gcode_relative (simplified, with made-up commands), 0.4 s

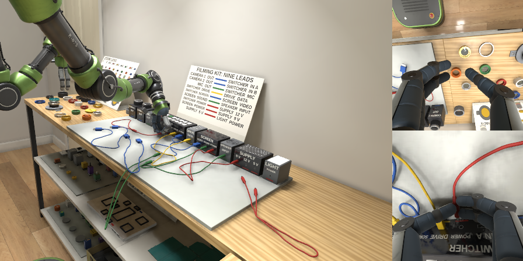R 609 -70 27, 3 -12 -99, 11 99 -12, 1, tips 0 -11 128, 12 7 131, -12 8 130. L 372 371 176, 0 0 -100, 18 98 0, 24, tips 0 21 146, 12 -19 147, -12 -20 147. Base. Camera -102 -966 447, 68 66 -33, 71 -70 7

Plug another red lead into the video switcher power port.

T1 G91 G1 X11.3 Y0.1 Z-0.2 A0.0 B0.0 C0.0 S0.0
T1 M100 (index) 0.0 -0.5 -1.0
T2 G91 G1 X0.0 Y0.0 Z0.0 A0.0 B0.0 C0.0 S24.4
